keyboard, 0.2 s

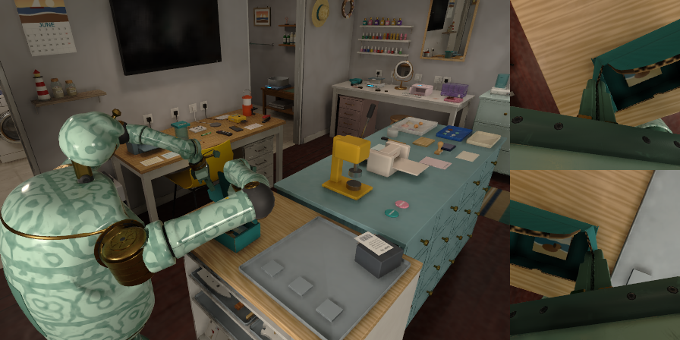R -36 672 1033, 18 93 31, 96 -10 -26, 2. L -203 669 1200, 32 93 16, 18 11 -98, 2. Base. Camera 844, -1 44 90, 100 3 0

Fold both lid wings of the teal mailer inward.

R> a8 f3 s1 i3 e8 x2 L> a1 f2 s8 i1 q8 l3 x2
